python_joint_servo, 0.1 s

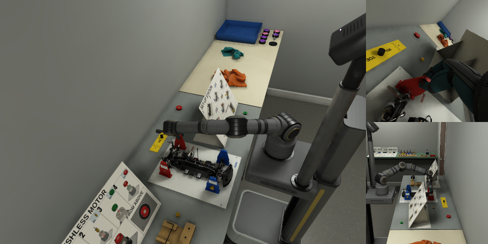R joints -46 67 -50 62 8 74 103, 567 73 97, 1 -5 -100, 0 -100 5, 0, tips 14 32 104, 19 43 105, 3 44 105. Torso joints 583. Base. Camera 125 880 1066, 33 -65 -68, -91 -40 -6
arm.servo_j([-0.804, 1.177, -0.877, 1.079, 0.131, 1.294, 1.806])
arm.gripper.move(0.000)
arm.move_thumb(0.014, 0.032, 0.104)
arm.move_index(0.019, 0.043, 0.105)
arm.move_middle(0.003, 0.044, 0.105)
torso.move(0.583)
base.move(0.000, 0.000, 0.000)

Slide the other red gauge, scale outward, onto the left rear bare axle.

arm.servo_j([-0.806, 1.175, -0.878, 1.084, 0.131, 1.289, 1.806])
arm.move_thumb(0.016, 0.048, 0.098)
arm.move_index(0.017, 0.031, 0.099)
arm.move_middle(0.003, 0.040, 0.102)
